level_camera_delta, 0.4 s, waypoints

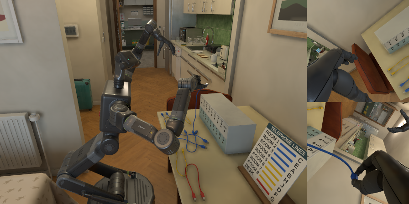R 286 403 1139, 89 26 38, -39 1 92, 0, tips 15 38 124, 16 58 125, 6 45 63, -10 43 56, -22 42 51. L 87 291 1541, 0 100 0, -99 0 -11, 96, tips 15 12 123, 21 -106 124, 4 -106 125, -13 -107 122, -28 -104 102. Base. Camera 1557, -1 40 92, 100 2 0

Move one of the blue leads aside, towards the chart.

R498393499510503478501t504528487i505472486m500500500r500500500l501499501 L500499500500500500500 B500500500
